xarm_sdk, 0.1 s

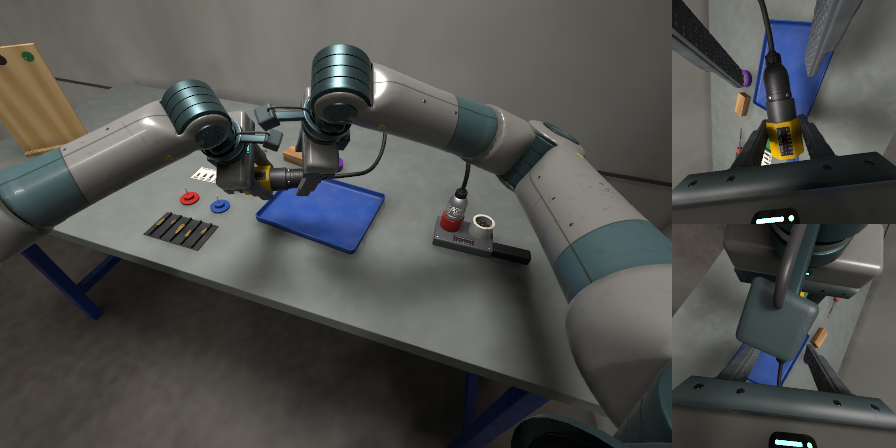R 643 -148 1021, 57 8 -82, 81 -25 54, 80. L 698 -81 970, 46 -32 -83, -80 25 -54, 54. Camera 133 -29 1385, 67 -25 -70, -34 -94 0
right.set_servo_cartesian([643.2, -148.4, 1020.7, 146.6, -11.8, 80.8])
right.set_gripper_position(530)
left.set_servo_cartesian([697.8, -81.5, 970.3, -146.8, -8.5, -112.6])
left.set_gripper_position(361)

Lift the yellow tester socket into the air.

right.set_servo_cartesian([645.7, -148.6, 1016.5, 146.6, -11.8, 80.8])
left.set_servo_cartesian([697.4, -81.5, 971.1, -146.7, -8.7, -112.6])
left.set_gripper_position(295)
